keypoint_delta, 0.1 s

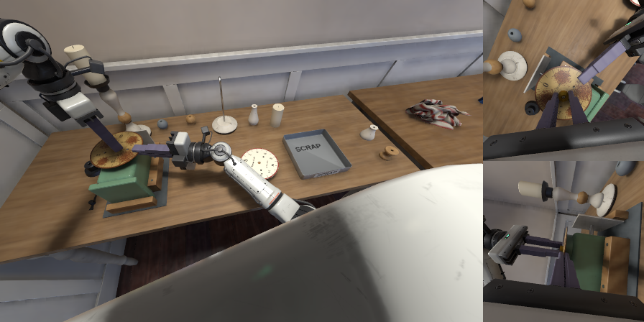R -317 381 319, -100 0 7, 0 100 0, 1. L -384 362 325, 0 100 0, 78 0 -62, 25. Base. Head -22 54. Camera 534, 0 81 59, 100 0 0

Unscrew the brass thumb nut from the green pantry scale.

R500500500500505500500496500 L499500501481500516519500483 B500500500
